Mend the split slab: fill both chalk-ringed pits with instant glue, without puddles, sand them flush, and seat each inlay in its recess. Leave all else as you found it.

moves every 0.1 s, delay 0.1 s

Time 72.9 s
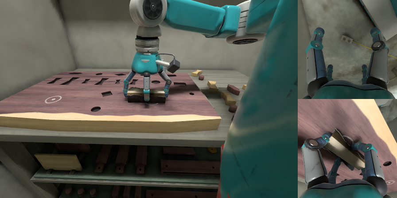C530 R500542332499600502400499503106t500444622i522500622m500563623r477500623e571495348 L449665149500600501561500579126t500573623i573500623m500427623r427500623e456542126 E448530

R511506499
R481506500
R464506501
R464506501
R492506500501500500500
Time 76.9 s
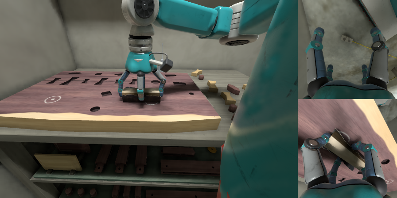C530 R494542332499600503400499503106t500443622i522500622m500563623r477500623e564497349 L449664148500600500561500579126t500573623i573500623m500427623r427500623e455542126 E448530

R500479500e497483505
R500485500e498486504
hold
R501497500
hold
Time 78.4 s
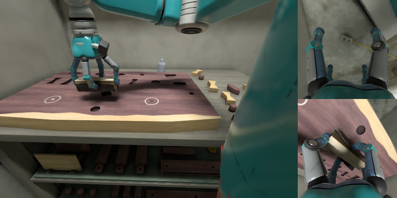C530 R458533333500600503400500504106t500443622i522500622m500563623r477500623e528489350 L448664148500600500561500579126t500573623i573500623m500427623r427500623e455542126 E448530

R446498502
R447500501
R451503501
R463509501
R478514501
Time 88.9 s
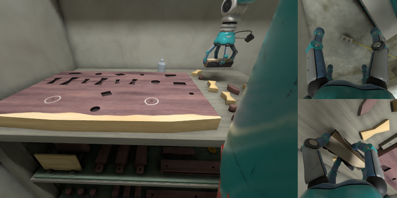C530 R585533399500600502400500504106t500444622i522500622m500563623r477500623e594444334 L448664148500600500561500579126t500573623i573500623m500427623r427500623e455542126 E448530

R548503520i465502475r537502475
R540508517i465502475r537502475
R527516511i465502475r537502475
R515521506i465502475r537502475
R506523503i465502475r537502475
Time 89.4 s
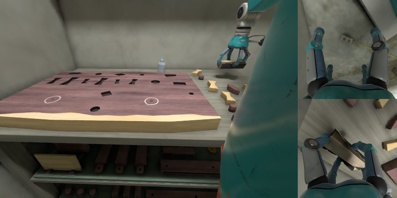C530 R606539408500600503400500504106t500444622i522500622m500563623r477500623e595458339 L448664148500600500561500579126t500573623i573500623m500427623r427500623e455542126 E448530

R502524501i465502475r537502475
R500524500i465502475r537502475
R500520500i465502475r537502475
R500513500i465502475r537502475
R500506500i465502475r537502475
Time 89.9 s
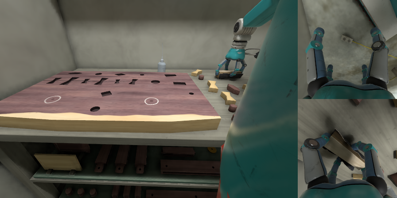C530 R607552408500600503400500504106t500444622i522500622m500563623r477500623e594469341 L448664148500600500561500579126t500573623i573500623m500427623r427500623e455542126 E448530

Ri465502475r537502475
Ri465502475r537502475
R500501500i465502475r537502475
Ri465502475r537502475
Rt500501501i492501495m500498502r508501495
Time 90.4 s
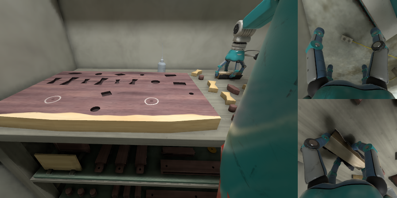C530 R607553409500600503400500504106t500443622i522500622m500563623r477500623e594471341 L448664149500600501561500579126t500573623i573500623m500427623r427500623e455542126 E448530

Rt500499503i507500499m500494504r492500500
Rt500502503r493500498
Rt500504504i507500498m500494504r492500499
Rt500502503i510500500m500495503r489500500
Rt500498502i512500501m500497502r489500501
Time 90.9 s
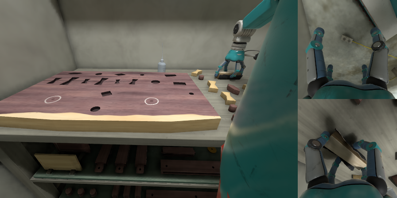C530 R607553409500600503400500504113t500440625i528500620m500566625r470500621e594471341 L448664149500600501561500579126t500573623i573500623m500427623r427500623e455542126 E448530

Rt500492499m500502500
hold
Rt500481492m500506497r499500501
Rt500483493m500507496
Rt500488495
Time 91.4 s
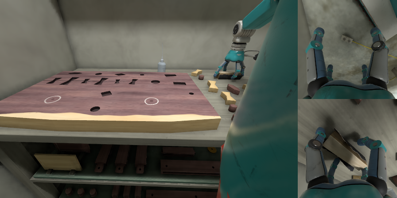C530 R607553408500600503400500504126t500425622i539500621m500571624r460500623e594471341 L448664149500600500561500579126t500573623i573500623m500427623r427500623e455542126 E448530

Rt500500501i500500501m500502499
Rt500506503m500499501
R500493500t500508504i500500501
R500482500t500507503i500500501m500498501
R500473500
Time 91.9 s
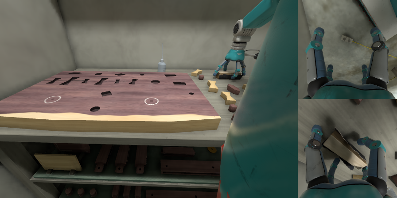C530 R607551408500600503400500504126t500424622i539500622m500574623r461500623e594470341 L448664148500600500561500579126t500573623i573500623m500427623r427500623e455542126 E448530

R500472499
R500479499
R500489500
hold
hold
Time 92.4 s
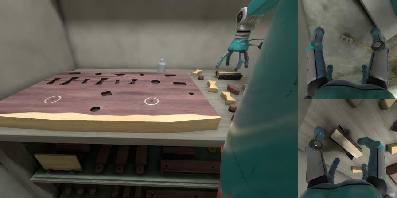C530 R607541408500600503400500504126t500427623i540500623m500573623r461500623e595462340 L448664148500600500561500579126t500573623i573500623m500427623r427500623e455542126 E448530

hold
hold
hold
hold
hold
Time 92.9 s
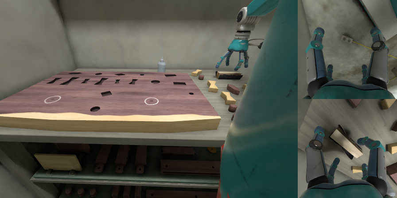C530 R607541408500600503400500504126t500427623i540500623m500573623r461500623e595462340 L448664148500600500561500579126t500573623i573500623m500427623r427500623e455542126 E448530

hold
R500500500
Re503505500
R499499500
Re505505498
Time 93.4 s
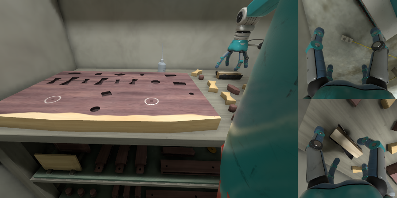C530 R607542408500600503400500504126t500427623i540500623m500573623r461500623e595463340 L448664148500600500561500579126t500573623i573500623m500427623r427500623e455542126 E448530

Re507508497
hold
Re505507498
Re507511497
Re507512497
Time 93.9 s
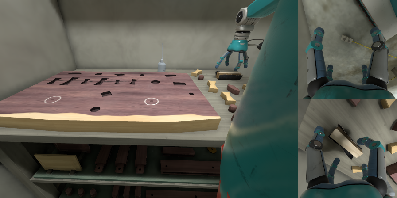C530 R607541408500600503400500504126t500427623i540500623m500573623r461500623e598466338 L449665149500600501561500579126t500573623i573500623m500427623r427500623e455542126 E448530

R500499501e505511496
Re504512499
R499499500e505512497
Re504514496
Re503513498
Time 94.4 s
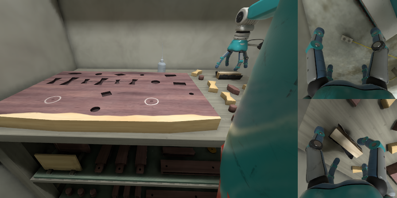C530 R607542408500600503400500505126t500427623i540500623m500573623r461500623e601473336 L448664148500600500561500579126t500573623i573500623m500427623r427500623e455542126 E448530

Re502513499
R499498501e501516498
Re500519499
hold
hold
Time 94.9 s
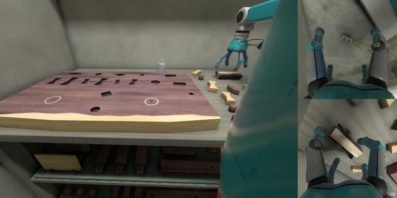C530 R607542408500600502400500505126t500427623i540500623m500573623r461500623e602481335 L448664148500600500561500579126t500573623i573500623m500427623r427500623e455542126 E448530

hold
R500499500
hold
R501499499t500504500i501500500m500497500r499500500
R503499496500496500500t500513500m500488500
R506499492500492500500t500515500m500488500
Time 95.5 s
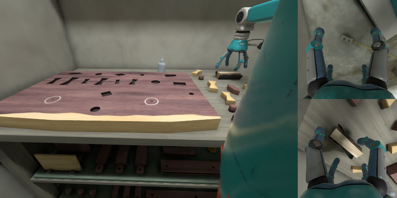C530 R607541408500600503400500504126t500429623i540500623m500571623r461500623e602481335 L448664148500600500561500579126t500573623i573500623m500427623r427500623e455542126 E448530

R510499488499487500500t500517499m500489499
R511499486499484500500t500515499m500490499
R511499486499483500500t500513500m500489500
R512499486499483500500t500511500m500488500
R512499485499483500500t500509500m500487500
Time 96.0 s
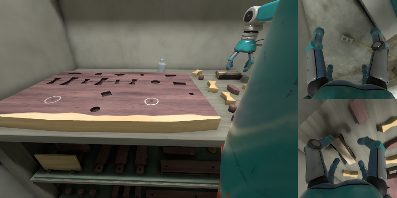C530 R612541401500600502403500477086t500453623i540500623m500553623r460500623e609480329 L448664148500600500561500579126t500573623i573500623m500427623r427500623e455542126 E448530

R513499484499483500500t500504500m500489500
R514500483499483500500t500503500m500495500
R515500481499483500500i498500500r502500500
R515499482499482500500t500501500i500500501m500498500r499500500
R513500484499483500500i500500501r499500500
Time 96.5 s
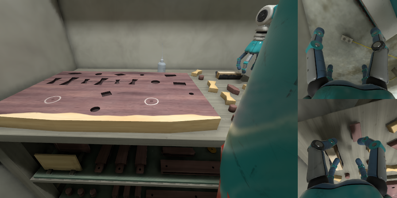C530 R620541392500600501416500446068t500460623i540500623m500542623r461500623e616478321 L448664148500600500561500579126t500573623i573500623m500427623r427500623e455542126 E448530

R510502487499484500500i501500500r499500500
R509505489499484500500
R507512491500490500500
R505517493500496500500
R503512496
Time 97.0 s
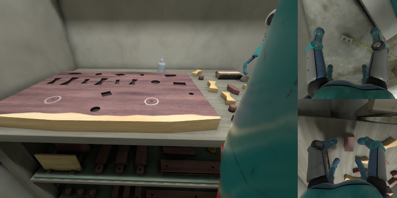C530 R625546386500600500432500427067t500460623i540500623m500540623r460500623e621480315 L448664149500600501561500579126t500573623i573500623m500427623r427500623e455542126 E448530

hold
hold
R500499500
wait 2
R501505500500501500500t500503500i497500500m500497500r503500500
R501511500500502500500i494500499m500494499r506500499
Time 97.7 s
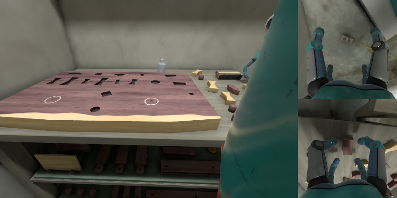C530 R626548385500600500432500426067t500460623i540500623m500540623r460500623e621481314 L448664149500600500561500579126t500573623i573500623m500427623r427500623e455542126 E448530

R500513500500502500500t500513497i480500495m500480495r520500495
R499510500t500503499i495500499m500495499r505500499
R500505500t500513497i483500496m500483496r517500496
Rt500495502i508500503m500508503r491500503
Ri508500502m500509502
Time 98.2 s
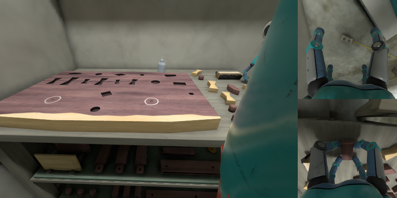C530 R626554385500600500431500428042t500471621i526500621m500527621r473500621e620485315 L448664149500600500561500579126t500573623i573500623m500427623r427500623e455542126 E448530

Rt500492502i511500502m500512502r488500502
Rt500501501i499500501m500499501r501500501
Rt500505500r505500500
Ri495500500m500495500r505500500
Rt500506500i494500500m500494500r506500500
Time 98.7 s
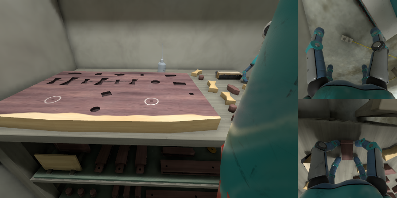C530 R626554385500600500431500428051t500468623i532500624m500532624r467500623e620485315 L448664148500600500561500579126t500573623i573500623m500427623r427500623e455542126 E448530

Rt500506500i494500500m500494500r506500500
Rt500506500i494500500m500494500
Ri494500500m500494500r506500500
Rt500503499i496500499m500496499r503500499
Rt500506498i491500497m500491497r508500497
Rt500510496i486500494m500487494r513500494
Rt500511496i485500494m500486494r514500494
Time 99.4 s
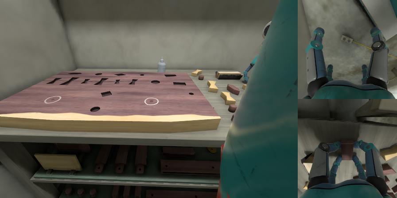C530 R626554385500600500431500428040t500473624i527500624m500527624r473500624e620485315 L448664148500600500561500579126t500573623i573500623m500427623r427500623e455542126 E448530

Rr513500495
Rm500488496
hold
Rm500489496
hold
R500486500
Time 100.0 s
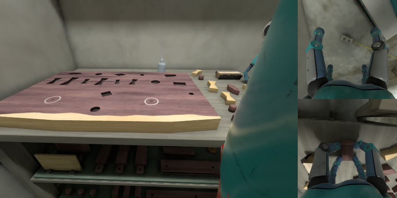C530 R626554385500600500431500428037t500474623i526500623m500525623r475500622e620485315 L448664148500600500561500579126t500573623i573500623m500427623r427500623e455542126 E448530

R499470499
R491460498
R480458497e505491494
R466469494500501500500e504505493
R455485492500503500500e502509495
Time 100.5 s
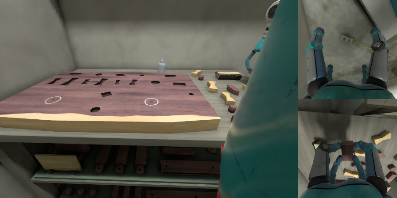C530 R620537384500600500431500428038t500474623i525500623m500526623r474500622e622479312 L448665149500600501561500579126t500573623i573500623m500427623r427500623e455542126 E448530

R449495491500503500500e500505499
R446498491e498501503
R446499490500502501500
R447499490500502501500
R447499490500502500500
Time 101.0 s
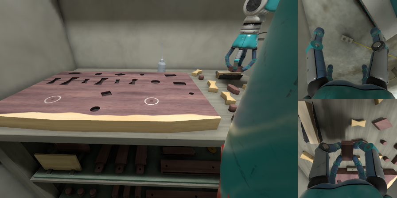C530 R591534379500600500427500431038t500474623i525500623m500526623r474500622e622481313 L448664148500600500561500579126t500573623i573500623m500427623r427500623e455542126 E448530

R447499491500502500500
R447499491500502501500i486499494r511499496
R447499490500502501500
R447499490500502501500
R447499491500502501500e476485527
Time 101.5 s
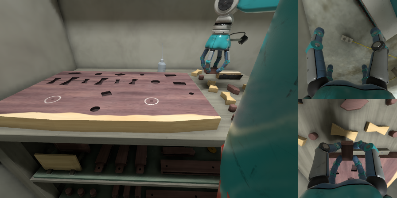C530 R562534373500600500425501434038t500474623i525500623m500525623r474500622e615479322 L448664148500600500561500579126t500573623i573500623m500427623r427500623e455542126 E448530

R447499491500502501500
R448499490500502500500i487499495m501488496r512499496
R457502492500502500500
R467504494
R480504496i487499495m501488496r512499496
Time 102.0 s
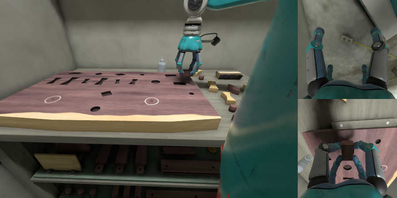C530 R535535369501600500423501437038t500474623i525500623m500526623r474500623e601470337 L449664148500600500561500579126t500573623i573500623m500427623r427500623e456542126 E448530

Ri487499495m501488496r512499496
Rt500510496i487499495m501488496r512499496
R500499500500500501500i487499495m501488496r512499496
Ri487499495m501488496r512499496
Ri487499495m501488496r512499496
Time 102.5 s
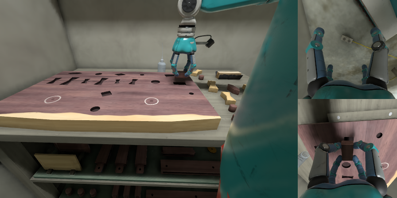C530 R531536368500600500423500437038t500474623i525500623m500526623r474500623e597472339 L448664148500600500561500579126t500573623i573500623m500427623r427500623e455542126 E448530

Ri487499495m501488496r512499496
Ri487499495m501488496r512499496
Ri487499495m501488496r512499496
R501506498500501499500i487499495m501488496r512498496
R501514496499502498500i487498495m501488496r512498496
R501515497499501498500i486498495m501488496r512498496
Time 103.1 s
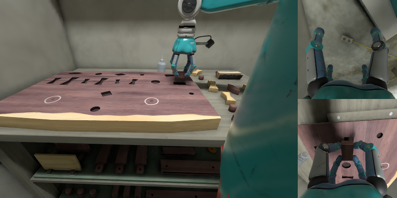C530 R532538368500600500422500437038t500474623i525500623m500526623r474500623e597473339 L448664148500600500561500579126t500573623i573500623m500427623r427500623e455542126 E448530

R500512499i486498495m501488496r512498496
R499508499i487498495m501488496r512498496
R496505500i486498494m501488495r512498496
R497504500i486498494m501488495r512498496
R500506500i487498495m501488495r512498496
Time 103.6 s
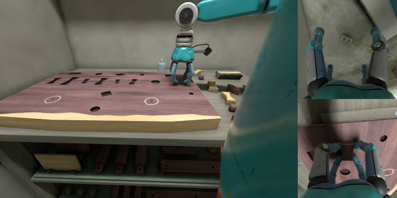C530 R531544367502600499422501438038t500475623i525500623m500526623r474500623e596478340 L448664149500600501561500579126t500573623i573500623m500427623r427500623e455542126 E448530

R501503500i487498495m501488496r512498496
Ri487498495m501488496r511498497
Ri486498495m501488496r511498496
Ri486498495m501488496r511498496
Rt500508497i488498496m501490497r510498497
R501502500t500504499i495499499m500496499r504499499
